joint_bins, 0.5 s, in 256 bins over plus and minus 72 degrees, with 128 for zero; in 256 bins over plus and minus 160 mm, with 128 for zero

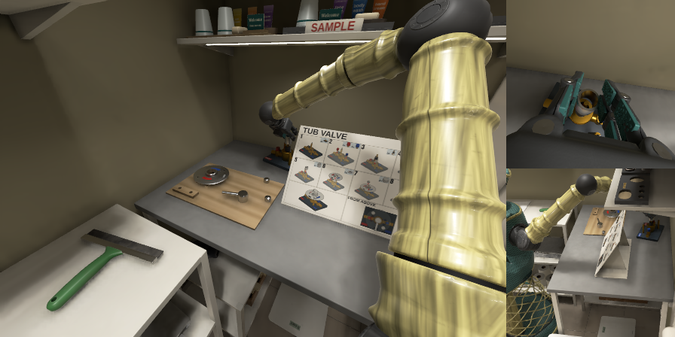R joints 150 36 6 96 78 63 109, 805 -649 155, 29 -74 -61, -93 -38 1, 36. Torso joints 463. Base. Head -30 31. Camera 128 -46 495, 74 -43 -52, -51 -86 0

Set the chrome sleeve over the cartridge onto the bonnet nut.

127 128 128 128 127 128 130 0 128 128 128 128 128 128
